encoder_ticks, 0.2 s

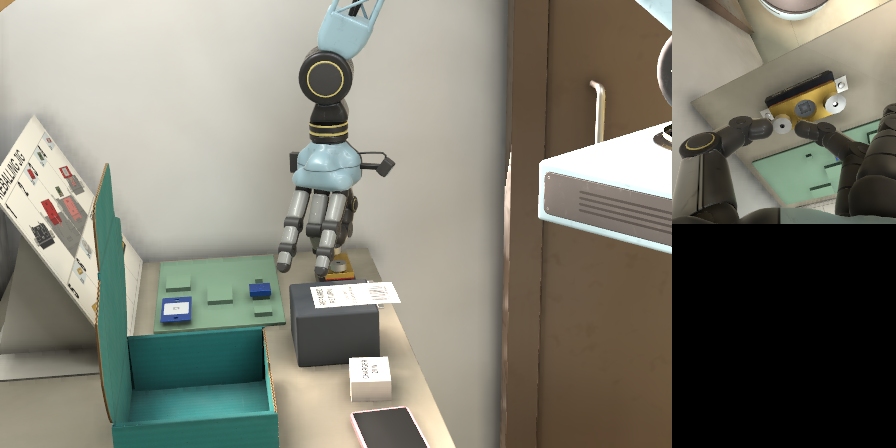R joints -15 38 14 119 -21 25 -72, 560 255 54, 0 0 -100, -47 89 0, 26, tips 0 -26 158, 30 124 157, 0 23 160, -30 125 157. Torso joints 586. Camera -705 1350 642, 72 -62 -31, -66 -75 -3
1872,2484,2207,3403,1811,2332,1227,26,0,-26,158,30,124,157,0,23,160,-30,125,157,586

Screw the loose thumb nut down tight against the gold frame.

1872,2484,2207,3403,1811,2332,1227,16,0,-22,157,30,125,158,0,19,159,-30,124,157,586
